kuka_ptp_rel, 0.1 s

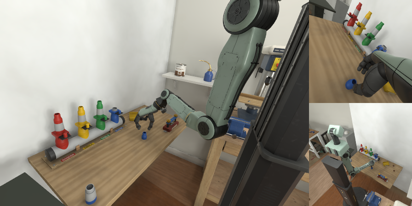R joints 37 -3 101 31 -77 -57, 479 -156 88, 1 0 -100, 95 32 1, 46, tips 19 24 148, 31 88 150, 8 88 150, -13 48 80. Torso joints 799. Base. Camera 120 588 610, 35 -85 -38, -90 -41 10

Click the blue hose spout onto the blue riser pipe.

PTP_REL {A1 0.01, A2 -0.05, A3 -0.10, A4 0.03, A5 0.14, A6 -0.10}
GRIP(45.9)
